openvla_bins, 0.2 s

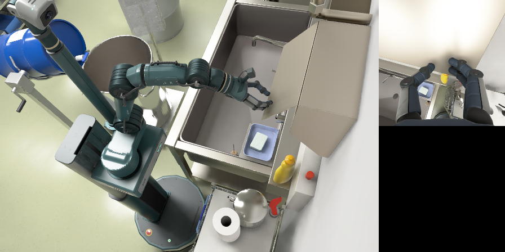R 234 -84 874, 92 28 27, -10 84 -53, 24, tips 0 -20 122, 10 18 123, -10 18 123. Camera 1366, -16 -45 -88

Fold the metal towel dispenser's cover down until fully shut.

149 140 134 129 126 129 59 128 128 128 128 128 128 128 128 128
